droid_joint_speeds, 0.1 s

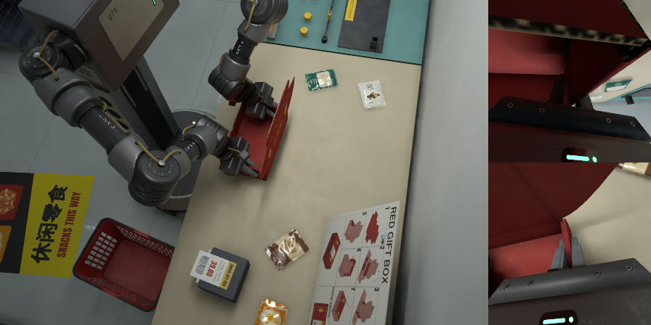R joints 83 20 -123 110 -46 -52 -20, 528 -133 50, 57 9 -81, 15 -99 0, 9. L joints 86 -11 -134 99 -76 -34 34, 496 92 38, 53 25 -81, -15 97 20, 19. Torso joints 814. Base. Camera 838 -539 1288, -26 31 -91, 88 47 -9

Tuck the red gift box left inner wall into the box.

[0.00, 0.00, 0.00, -0.01, 0.00, 0.01, 0.00, 0.96, -0.08, 0.00, -0.04, -0.09, 0.05, -0.05, -0.05, 0.87, -0.002, 0.000, 0.000, 0.00]
